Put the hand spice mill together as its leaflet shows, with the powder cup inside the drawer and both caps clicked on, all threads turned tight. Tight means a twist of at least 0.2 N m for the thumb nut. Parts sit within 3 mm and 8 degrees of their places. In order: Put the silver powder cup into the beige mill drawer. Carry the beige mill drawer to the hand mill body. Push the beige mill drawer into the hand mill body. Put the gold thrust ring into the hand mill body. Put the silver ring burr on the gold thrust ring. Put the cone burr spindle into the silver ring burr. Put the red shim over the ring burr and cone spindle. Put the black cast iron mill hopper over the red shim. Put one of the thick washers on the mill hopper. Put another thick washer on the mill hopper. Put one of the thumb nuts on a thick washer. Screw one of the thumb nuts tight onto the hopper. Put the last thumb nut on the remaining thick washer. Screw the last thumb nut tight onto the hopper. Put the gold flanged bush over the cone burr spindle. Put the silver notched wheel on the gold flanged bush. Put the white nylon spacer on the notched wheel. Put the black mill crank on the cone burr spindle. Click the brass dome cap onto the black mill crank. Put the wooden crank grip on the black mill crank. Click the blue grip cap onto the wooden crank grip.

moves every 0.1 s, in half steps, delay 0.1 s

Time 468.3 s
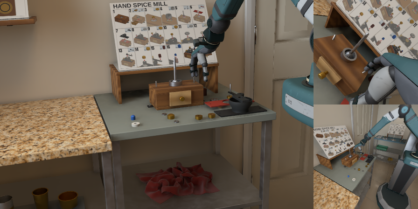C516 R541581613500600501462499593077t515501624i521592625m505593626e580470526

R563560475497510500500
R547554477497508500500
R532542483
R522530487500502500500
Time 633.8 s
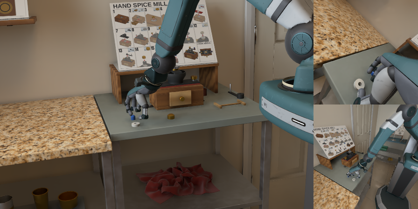C516 R479603560489599492440500580028t516517607i516577607m506543574e539477511

R499536498t501507499i501493498m500500498
R500538500t500503500i500498500m500501500
R500528500t501508498i501493498m500500498
R502514499500500500500t500499500i500501501m500500501
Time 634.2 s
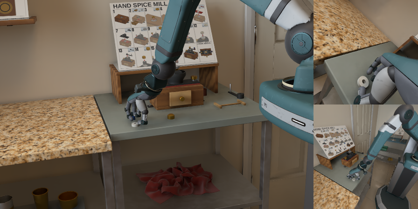C516 R479609560489599492440500580022t516521606i517573607m506544573e537482513

Rt500502500i500496500m500499500
Rt500497501i499503501m500500501
R500500500m500500501
Rt501503501i501496501
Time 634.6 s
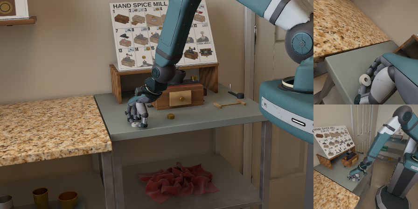C516 R479610560489599492440500580020t516522606i517571607m506543574e536482513

Rt501504500i501496500
Ri501495500
Rt500503500i500495500
hold
